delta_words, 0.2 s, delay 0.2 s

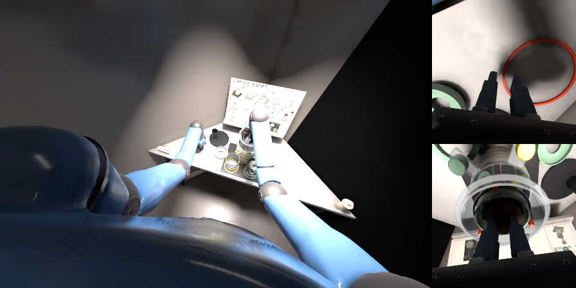R 205 655 503, 10 95 29, -95 0 33, 21. L -113 862 545, 0 100 0, -66 0 75, 24. Base. Camera 1715, 0 83 55, 100 0 0

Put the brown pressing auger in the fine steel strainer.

R down 11 close 21 L right 0 B500500500
